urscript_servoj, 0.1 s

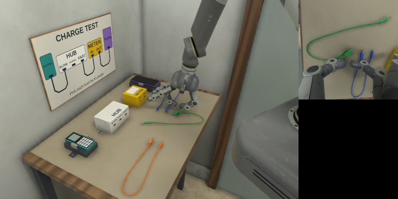R joints 10 46 2 111 14 21 -72, 583 -38 32, 11 11 -99, 75 64 16, 10, tips 0 -18 158, 30 125 157, 0 15 160, -30 125 157. Torso joints 849. Base. Camera -57 481 591, 73 -42 -54, -51 -86 0
servoj([0.1668, 0.8058, 0.0328, 1.9374, 0.2398, 0.3658, -1.2593])
rq_move(239)
set_thumb([0.000, -0.018, 0.158])
set_index([0.030, 0.125, 0.157])
set_middle([0.000, 0.015, 0.160])
set_ring([-0.030, 0.125, 0.157])
set_torso([0.849])
set_base([0.000, 0.000, 0.0000])

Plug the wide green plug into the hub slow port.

servoj([0.0981, 0.7905, -0.0309, 1.9818, 0.3902, 0.2864, -1.0284])
rq_move(238)
set_ring([-0.030, 0.125, 0.156])
